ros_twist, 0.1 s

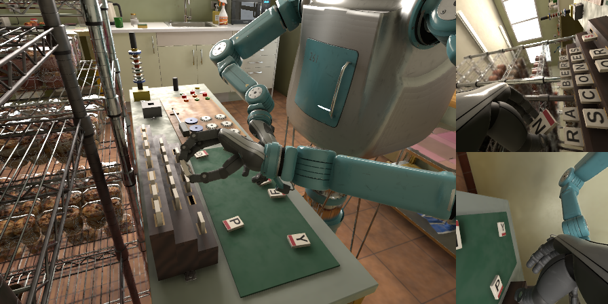R 356 99 108, 58 31 -75, -18 95 26, 39, tips 15 20 125, 21 73 125, 4 74 126. L 521 163 214, 93 -5 -37, -17 82 -54, 28, tips 15 -23 124, 21 -67 125, 4 -66 125. Base. Camera 597 563 501, -30 -79 -53, -94 33 3

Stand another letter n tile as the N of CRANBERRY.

right_twist: {linear: {x: -0.111, y: -0.033, z: -0.048}, angular: {x: -0.20, y: 0.63, z: -0.08}}
right_gripper: {position: 0.039}
right_thumb: {thumb_x: 0.000, thumb_y: 0.000, thumb_z: 0.000}
right_index: {index_x: 0.000, index_y: 0.000, index_z: 0.000}
right_middle: {middle_x: 0.000, middle_y: 0.000, middle_z: 0.000}
left_twist: {linear: {x: 0.062, y: -0.140, z: -0.034}, angular: {x: 0.52, y: -0.56, z: 0.01}}
left_gripper: {position: 0.014}
left_thumb: {thumb_x: 0.000, thumb_y: 0.000, thumb_z: 0.000}
left_index: {index_x: 0.000, index_y: 0.000, index_z: 0.000}
left_middle: {middle_x: 0.000, middle_y: 0.000, middle_z: 0.000}
cmd_vel: {linear: {x: 0.000, y: 0.000}, angular: {z: 0.00}}
